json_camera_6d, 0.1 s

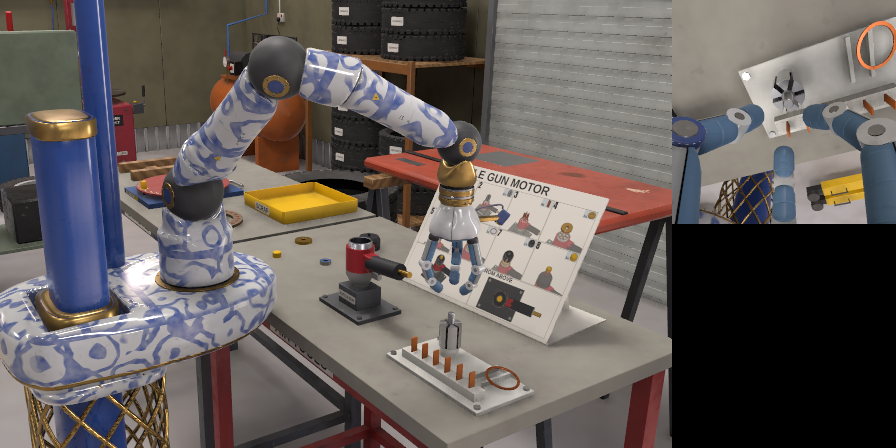R 206 104 1315, 0 95 30, -27 29 -92, 35, tips 0 -26 147, 22 13 147, -22 13 147. Base. Camera 637, 0 -95 -30
{"arm": {"position": [0.206, 0.104, 1.315], "rotation": [0.962, 0.079, -0.262, -0.273, 0.294, -0.916], "gripper": 0.035, "thumb": [0.000, -0.026, 0.147], "index": [0.022, 0.013, 0.147], "middle": [-0.022, 0.013, 0.147]}, "base": [0.000, 0.000, 0.000]}

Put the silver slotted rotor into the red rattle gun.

{"arm": {"position": [0.207, 0.119, 1.321], "rotation": [0.971, 0.080, -0.226, -0.240, 0.292, -0.926], "gripper": 0.037, "thumb": [0.000, -0.026, 0.147], "index": [0.023, 0.013, 0.147], "middle": [-0.023, 0.013, 0.147]}, "base": [0.000, 0.000, 0.000]}
